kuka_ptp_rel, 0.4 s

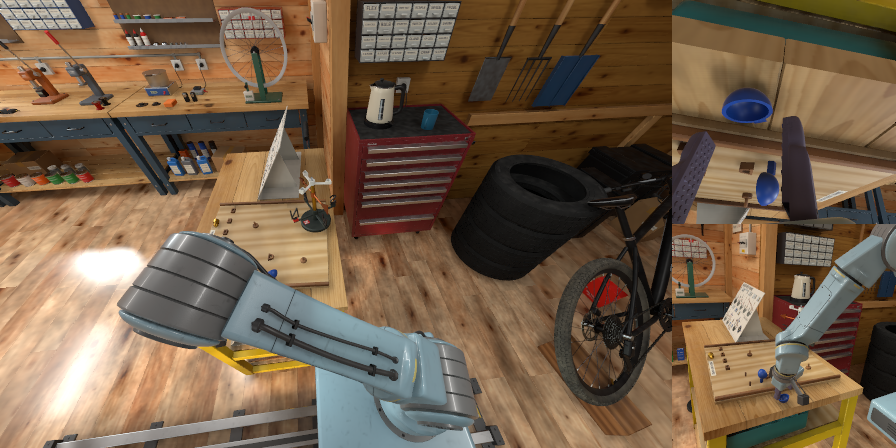R joints -77 46 -15 106 -19 27 48, 322 459 45, 29 -1 -96, -38 92 -12, 53. Torso joints 583. Base. Camera 18 176 709, 67 -8 -74, -11 -99 0

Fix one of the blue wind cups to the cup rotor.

PTP_REL {A1 0.59, A2 1.96, A3 -0.17, A4 1.16, A5 0.56, A6 -3.93, A7 0.95}
